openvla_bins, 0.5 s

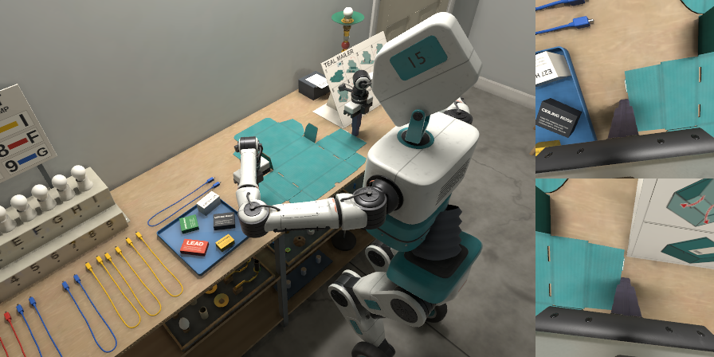R 380 -199 1756, 6 72 70, 75 -49 44, 0. L -47 80 1503, 6 72 69, 75 -49 44, 0. Base. Camera 1858, -6 -72 -69

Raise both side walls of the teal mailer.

105 110 86 128 128 128 0 146 84 111 128 127 127 1 128 128 128
